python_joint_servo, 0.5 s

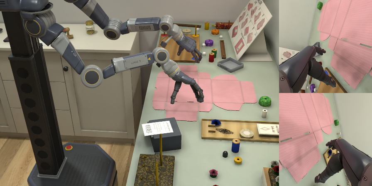R joints 8 46 -33 56 3 -62 -9, 677 -174 76, 9 -43 -90, 91 39 -10, 96, tips 15 -18 120, 21 107 123, 4 107 125, -13 108 121, -28 104 102. L joints 16 44 -31 59 6 -61 -19, 673 250 75, 8 43 -90, -92 38 10, 96, tips 15 12 123, 24 -105 124, 6 -106 125, -10 -40 66, -21 -39 60. Torso joints 650. Base. Camera 702 -1519 978, -14 83 -54, 99 14 -4
right.servo_j([0.134, 0.804, -0.582, 0.977, 0.052, -1.091, -0.165])
right.gripper.move(0.096)
right.move_thumb(0.015, -0.018, 0.120)
right.move_index(0.021, 0.107, 0.123)
right.move_middle(0.004, 0.107, 0.125)
right.move_ring(-0.013, 0.108, 0.121)
right.move_little(-0.028, 0.104, 0.102)
left.servo_j([0.280, 0.765, -0.535, 1.024, 0.105, -1.066, -0.331])
left.gripper.move(0.096)
left.move_thumb(0.015, 0.012, 0.123)
left.move_index(0.024, -0.105, 0.124)
left.move_middle(0.006, -0.106, 0.125)
left.move_ring(-0.010, -0.040, 0.066)
left.move_little(-0.021, -0.039, 0.060)
torso.move(0.650)
base.move(0.000, 0.000, 0.000)

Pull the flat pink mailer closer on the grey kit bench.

right.servo_j([0.103, 0.793, -0.592, 0.815, 0.001, -0.933, -0.117])
right.move_thumb(0.015, -0.013, 0.123)
right.move_index(0.021, 0.106, 0.124)
right.move_middle(0.004, 0.106, 0.125)
right.move_ring(-0.013, 0.107, 0.122)
left.servo_j([0.248, 0.760, -0.542, 0.854, 0.064, -0.902, -0.301])
left.move_index(0.024, -0.106, 0.124)
left.move_ring(-0.010, -0.040, 0.067)
left.move_little(-0.020, -0.038, 0.060)
